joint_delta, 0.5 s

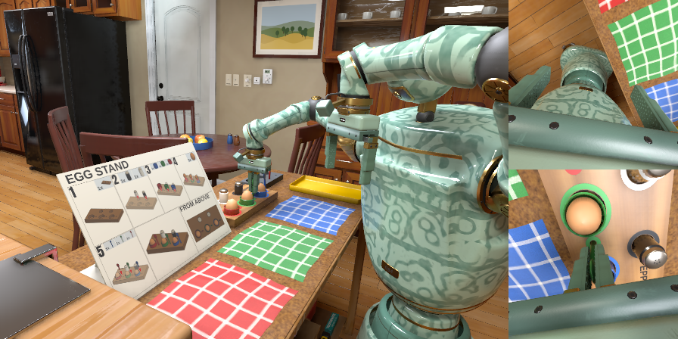R joints 58 107 -54 122 122 -89 5, 355 -485 850, 0 0 -100, 64 -77 0, 7. L joints 148 16 -92 112 164 -103 125, 348 13 1064, 0 0 -100, 0 -100 0, 110. Torso joints 192. Base. Camera 788 571 1252, -37 -89 -28, -93 37 4

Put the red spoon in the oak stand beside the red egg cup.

R499498499499498501500521 B500500500
